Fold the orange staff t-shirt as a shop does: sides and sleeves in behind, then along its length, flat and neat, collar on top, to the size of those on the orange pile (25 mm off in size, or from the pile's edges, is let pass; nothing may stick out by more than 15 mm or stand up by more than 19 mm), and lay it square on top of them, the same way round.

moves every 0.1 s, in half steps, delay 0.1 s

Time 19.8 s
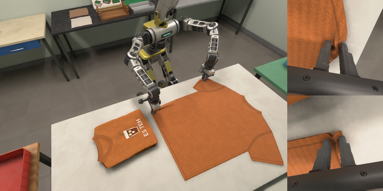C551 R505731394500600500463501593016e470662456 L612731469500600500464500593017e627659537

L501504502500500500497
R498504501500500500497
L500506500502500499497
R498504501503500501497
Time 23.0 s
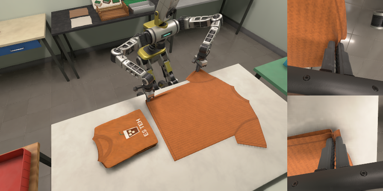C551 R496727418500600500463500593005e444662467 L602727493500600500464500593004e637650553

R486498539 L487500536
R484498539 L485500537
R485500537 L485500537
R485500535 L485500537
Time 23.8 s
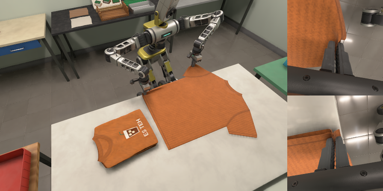C551 R490726434499600500463500593005e432667476 L596727509500600500464500593004e640647560

R489500529 L488498527
R490500527 L490500527
R491500524 L491500524
R492500520 L492500520
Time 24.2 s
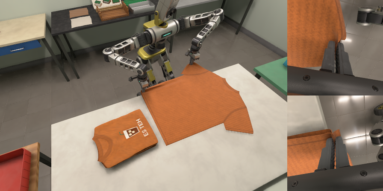C551 R487726440500600500463500593005e428670481 L593726515500600500464500593004e641645563

hold
hold
hold
hold
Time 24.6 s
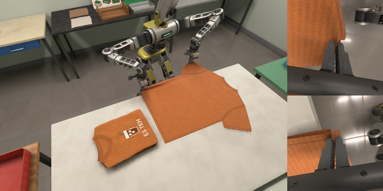C551 R486726443500600500463500593005e426671482 L592726518500600500464500593004e641645564

hold
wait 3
R501498497 L501488497
R501494496 L502474495
R502490495 L503466490
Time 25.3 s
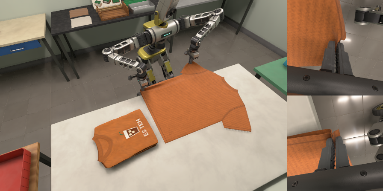C551 R486726442499600500463500593005e426671482 L593726518500600500464500593004e641645564

R502490495 L504462488
R502488493 L507458485
R502486493 L507456483
R504484492 L507452478e490480501
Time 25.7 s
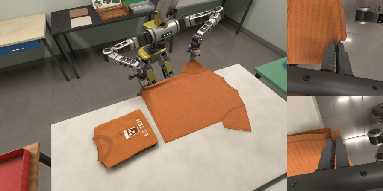C551 R487724441500600500463500593005e427670481 L594717515500600500464500593004e641642566

R504484492 L510450475e487478500
R503484490 L511450471e489482498
R504484488 L514452466e489484491
R506486487 L516454461
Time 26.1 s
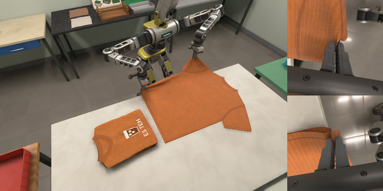C551 R488720439500600500463500593005e428669479 L596705509500600500464500593004e638637566

R506486487 L517456458
R506488485 L518460454
R505488484 L519462451
R505490484 L520468449
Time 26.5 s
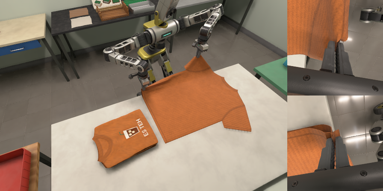C551 R489717436500600500463500593005e430667478 L599697500500600500464500593004e636636562

R507492483 L520472449
R507494485 L520476449e479496469
R507494485 L521480450e476496468
R506494485 L520486453e478502467
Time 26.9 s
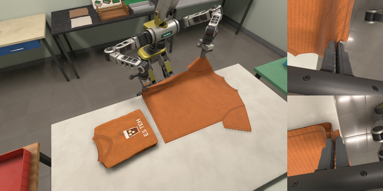C551 R490715433499600500463500593005e433665475 L604690488499600500464499593004e630635554

R506496485 L518490454e480506467
R506498485 L517494458e481506469
R504498488 L514496461
R503498490 L512498466
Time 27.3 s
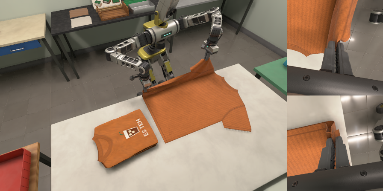C551 R491715430500600500463500593005e435664474 L608688479499600500464500593004e627636548

R503500490 L511498471
hold
L502500495
hold
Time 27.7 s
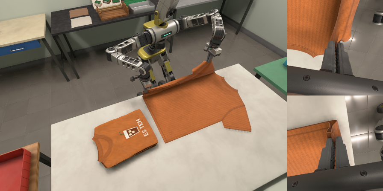C551 R492715428499600500463500593005e436663473 L610687473500600500464500593004e624638544

hold
hold
hold
L501498502
R501500502 L499498504 B501500499
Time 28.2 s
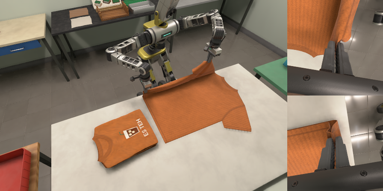C551 R492715428499600500463500593005e436663473 L610687473500600500464500593004e624638544

R498498505 L498500505 B502500498
R496500506 L496500506 B503500498
R498500507 L497500510 B505500498
R499500509 L496500512500498500500 B506500497
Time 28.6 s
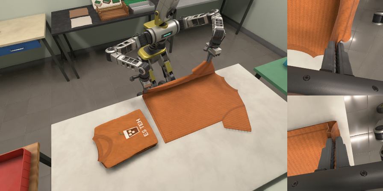C551 R491714428500600500464500593005e435664473 L609687473500600500464500593004e626638543

R497500510 L496500514 B507500496
R496500512500498500500 L495500516 B507500496
R498500513 L496500518 B508500495
R498500513 L495500521500498500500 B510500495
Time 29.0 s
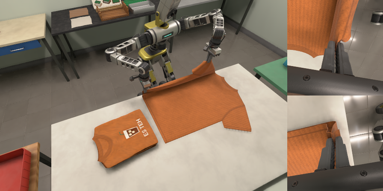C551 R491714429499600500464500593005e434665473 L609687473500600500465500593004e629637542

R496500514502498499500 L495500523 B511500494
R497500516 L496500525502498499500 B511500494
R498500518500498500500 L495500527e507488521 B512500493
R498500520500498500500 L493500528500498500500 B513500493
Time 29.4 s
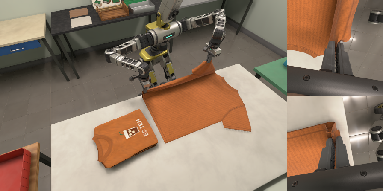C551 R491714429500600500465500594005e433666472 L609687473500600500465500594004e634635540

R498500520500496500500 L493500530500496500500 B514500492
R499500522 L494498532 B514500492
R497500522500498500500 L493498534501498502500 B515500492
R499500522500496500500 L493500534501496502500 B515500492
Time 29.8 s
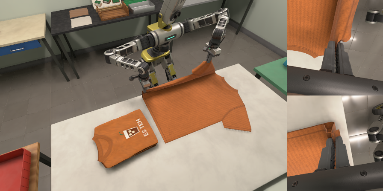C551 R490714429500600500465500594005e432668471 L609687473500600500465500594004e640634538

R499500522 L493500536500496500500 B516500491
R497500522500498500500 L494500538 B516500491
R498500524500496500500 L494500538502496499500e509490526 B516499491
R498500524 L494500538 B517499491
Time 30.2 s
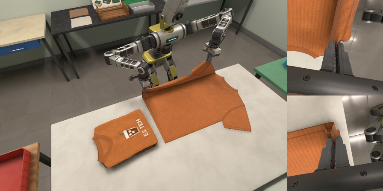C551 R490714429500600499465501594005e432669470 L609687473500600500465500594004e646633535

R498500524502496499500 L492500539500496500500 B517500491
R502500523502496499500 L494500538 B517500491
R502500525500496500500 L495498540500496500500 B517500490
R498500526500496500500 L492500539 B517500490
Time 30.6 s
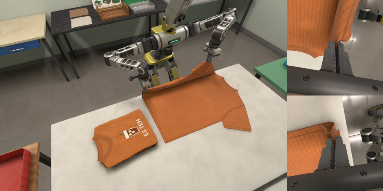C551 R490714429500600500465500594005e432671470 L609687473500600500465500594004e650632532

R498500524 L494500538500496500500 B517500491
R500500523500496500500 L495500540e508494529 B517500491
R502500523 L495500540501496502500 B516500491
R499500522500496500500 L494500538503496501500 B516500491
